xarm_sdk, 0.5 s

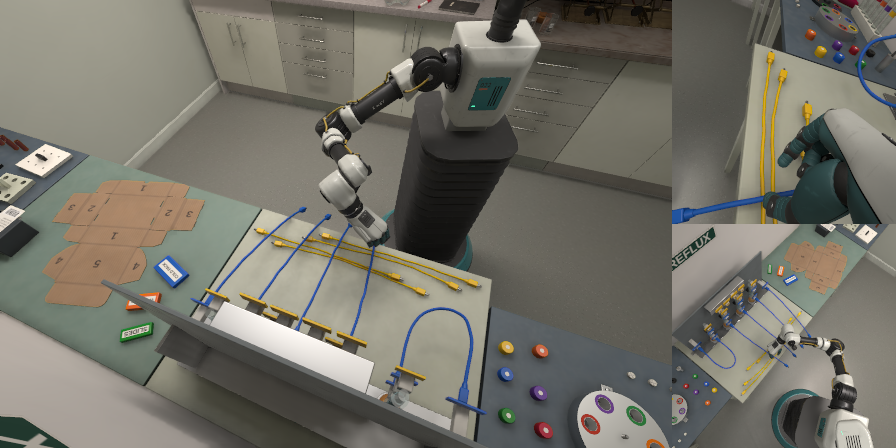R 419 -327 906, -16 15 -98, 65 76 1, 15, tips 15 26 124, 15 68 125, 7 43 74, -10 40 66, -22 39 59. Base. Camera 914 -405 1679, -57 -5 -82, -3 100 -4
arm.set_servo_cartesian([419.2, -326.9, 906.4, 179.3, -12.6, 139.8])
arm.set_gripper_position(135)
arm.move_thumb(14.8, 25.5, 124.4)
arm.move_index(15.4, 68.4, 125.4)
arm.move_middle(6.5, 43.2, 74.3)
arm.move_ring(-9.8, 40.0, 65.9)
arm.move_little(-21.5, 38.8, 59.2)
base.move(0.0, 0.0, 0.0)

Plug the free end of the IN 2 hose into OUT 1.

arm.set_servo_cartesian([344.0, -321.4, 858.7, 179.7, -11.1, 167.4])
arm.set_gripper_position(137)
arm.move_index(14.9, 68.4, 125.2)
arm.move_middle(6.5, 43.2, 74.4)
arm.move_ring(-9.8, 39.9, 65.7)
arm.move_little(-21.2, 38.6, 59.1)
base.move(0.1, 0.2, 0.0)
